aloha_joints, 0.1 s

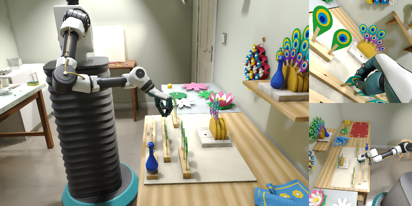R joints -21 45 113 9 -55 37, 376 -450 906, 4 -19 -98, 97 -21 8, 0, tips 15 40 124, 24 52 125, 6 52 125, -10 40 65, -21 39 59. Torso joints 445. Base. Camera 128 -1397 1332, 19 92 -35, 97 -22 -4
[-0.374, 0.788, 1.967, 0.157, -0.955, 0.644, 0.00, 0.015, 0.040, 0.124, 0.024, 0.052, 0.125, 0.006, 0.052, 0.125, -0.010, 0.040, 0.065, -0.021, 0.039, 0.059, 0.445, 0.000, 0.000, 0.000]

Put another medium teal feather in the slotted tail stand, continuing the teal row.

[-0.364, 0.902, 2.028, 0.237, -1.008, 0.709, 0.00, 0.017, 0.056, 0.117, 0.022, 0.045, 0.122, 0.005, 0.045, 0.122, -0.010, 0.040, 0.063, -0.021, 0.039, 0.056, 0.445, 0.000, 0.000, 0.000]
